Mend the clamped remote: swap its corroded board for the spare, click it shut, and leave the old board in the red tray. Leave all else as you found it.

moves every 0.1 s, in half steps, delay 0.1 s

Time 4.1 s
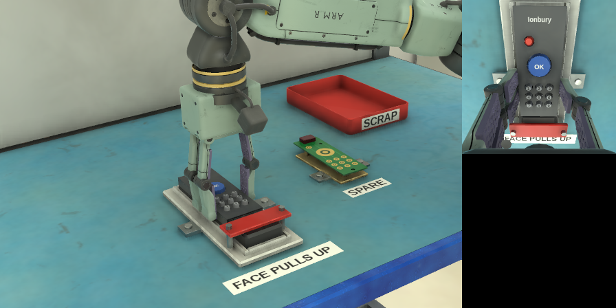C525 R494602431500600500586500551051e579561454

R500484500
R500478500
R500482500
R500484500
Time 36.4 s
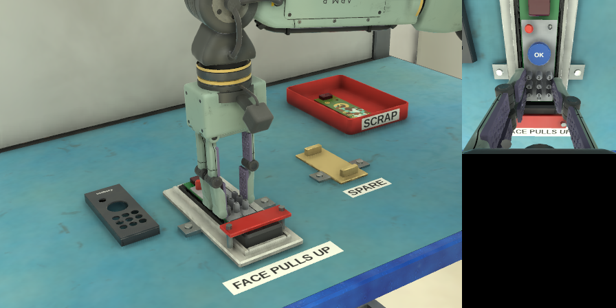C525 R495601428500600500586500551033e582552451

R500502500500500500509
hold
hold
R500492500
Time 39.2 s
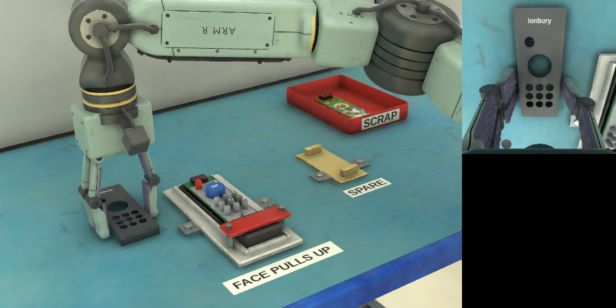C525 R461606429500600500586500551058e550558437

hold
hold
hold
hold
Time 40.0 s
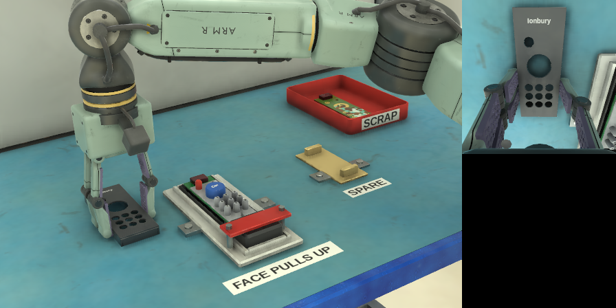C525 R461606429500600500586500551051e550558437

R502490499
R504478499
R517458502
R534446503
R564454504
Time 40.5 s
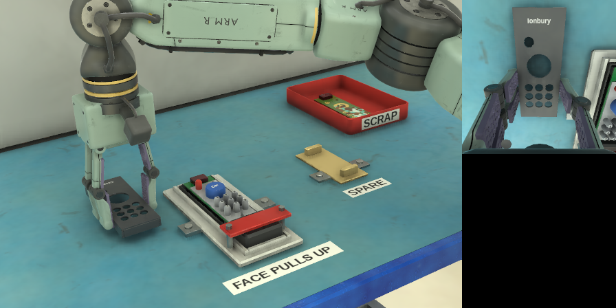C525 R463601429500600500586500551051e552555437

R592472504
R606490505
R603502505
R585514505
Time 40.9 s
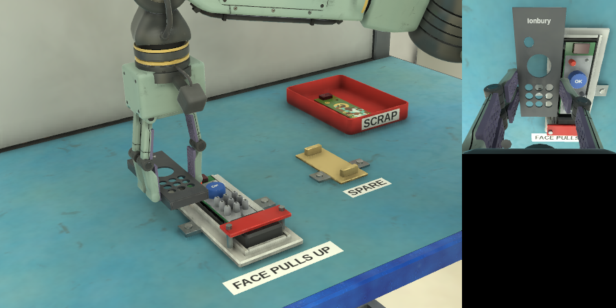C525 R480595431499600501586501551051e569550445

R559520503
R531516500e528498508
hold
hold
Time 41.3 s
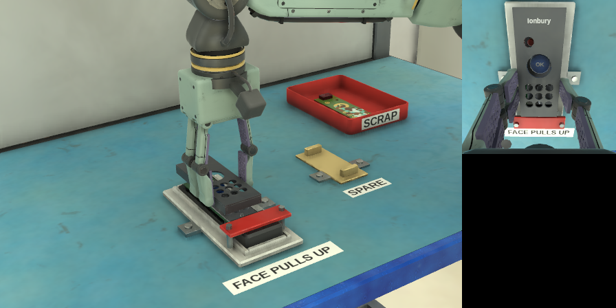C525 R493598431499600500586501551051e581550450

hold
hold
R500502500
R500504500
R500508500
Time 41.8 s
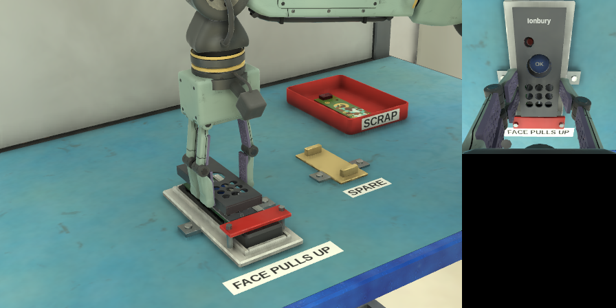C525 R493598431500600500586500551051e581550450

R500510500
R500510500
R500510500
R502512499
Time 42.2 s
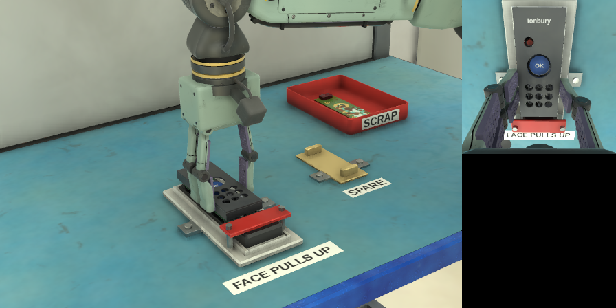C525 R493600431500600500586500551051e581550450

R502510499
R500506500
hold
hold
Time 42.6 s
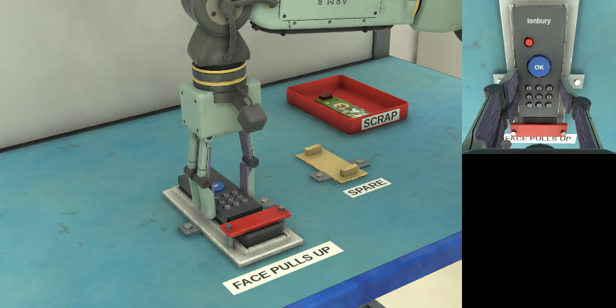C525 R494602431500600500586500551051e581551451

R500510500
R500520500
R500528500499500498500
R500534500
R500536500
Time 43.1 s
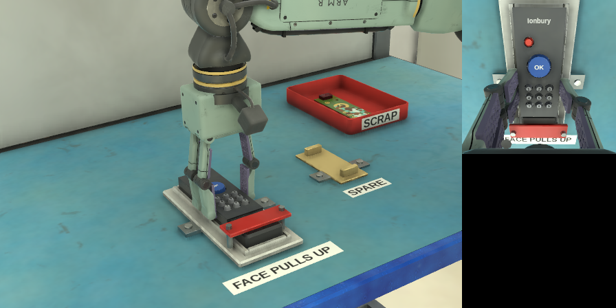C525 R494602431500600500586500551051e581552451

hold
R500524500
R500510500
R500508500
hold
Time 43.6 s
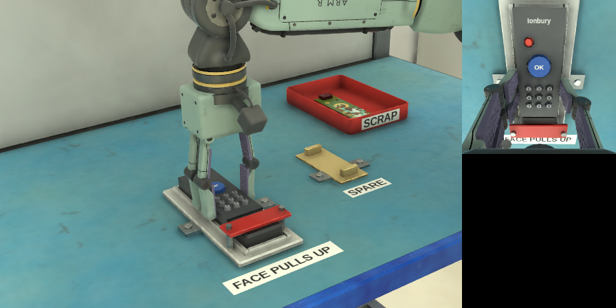C525 R494602431500600500586500551051e581552451

hold
R500502500
R500498500
hold
R500498500
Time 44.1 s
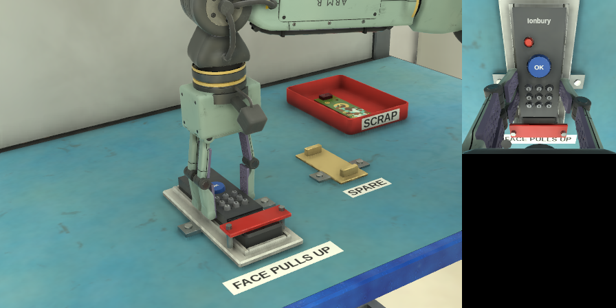C525 R494602431500600500586500551051e581552451

hold
hold
R500498500500500500510
hold
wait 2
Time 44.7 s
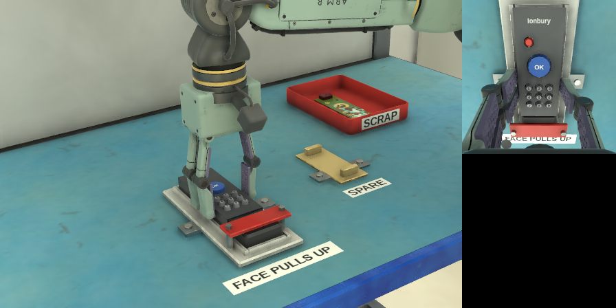C525 R494602431500600500586500550058e581551451

hold
hold
R500492500
R500476500
R500460497500500500513
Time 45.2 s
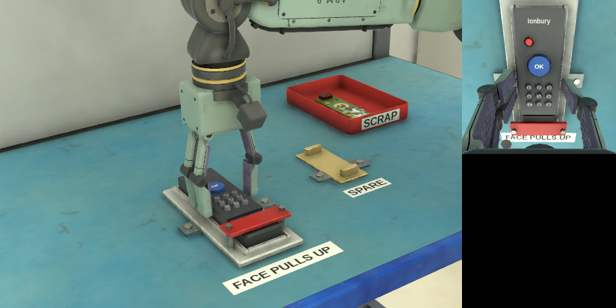C525 R494601431500600500586500551061e581551451

R503448495
R505436491500500500525
R505424488
R507426486500500500525
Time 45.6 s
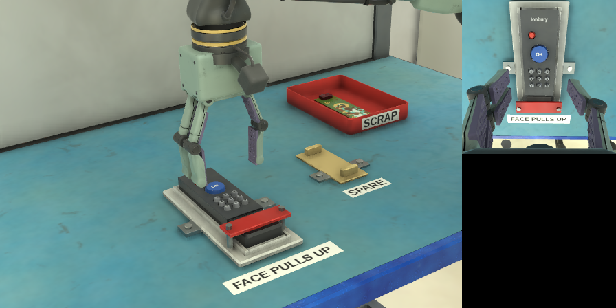C525 R494588430500600500586500551079e581547449

R507432489
R505456493
R500482497
hold
